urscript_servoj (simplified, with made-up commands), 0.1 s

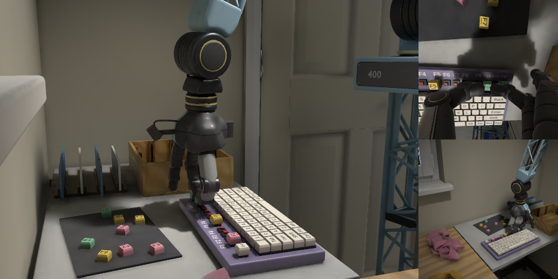R joints 6 45 -3 116 -5 19 102, 626 -109 38, -1 -7 -100, -26 -96 7, 10, tips 0 -19 158, 30 97 176, 0 14 161, -30 94 176. Torso joints 534. Base. Camera 1053 587 306, -53 -82 -18, -84 54 0
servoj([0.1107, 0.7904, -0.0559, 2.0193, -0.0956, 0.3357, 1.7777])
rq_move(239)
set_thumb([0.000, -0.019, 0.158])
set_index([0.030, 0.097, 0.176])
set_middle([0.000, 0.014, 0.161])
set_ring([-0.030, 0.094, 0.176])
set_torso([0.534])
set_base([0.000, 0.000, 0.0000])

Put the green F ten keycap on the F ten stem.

rq_move(255)
set_thumb([0.000, -0.016, 0.157])
set_middle([0.000, 0.009, 0.159])
set_base([0.000, 0.000, 0.0004])
